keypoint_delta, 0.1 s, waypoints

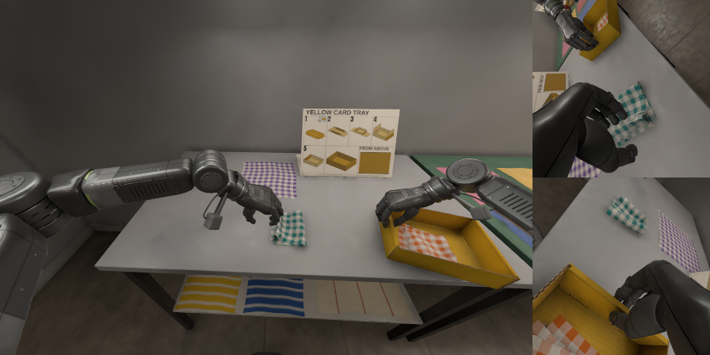R 384 460 347, 0 100 0, -97 0 23, 5, tips 16 36 124, 22 56 126, 4 56 125, -13 55 121, -27 53 110. L -12 413 322, 0 98 21, -100 0 1, 38, tips 15 -20 124, 21 -73 125, 4 -73 126, -13 -73 122, -28 -76 109. Base. Head 2 34. Camera 1356, 0 62 78, 100 0 0

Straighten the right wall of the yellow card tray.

R482500500495501501505501498t500513496i499492497m500497499r500499499l499499499 L500500500497501500506501500t500500500i500500500m500500500r500500501l500500500 B500500500 E499500
